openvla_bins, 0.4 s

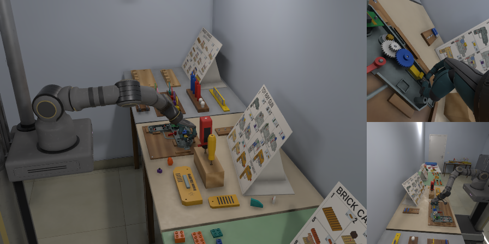R 23 83 1736, 4 95 32, 98 -11 18, 2, tips 14 27 91, 16 47 92, 5 37 55. Base. Camera 901, -1 -89 -46

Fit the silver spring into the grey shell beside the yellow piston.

127 129 130 129 128 128 0 128 128 128 128 128 128 128 128 128 128 128 128
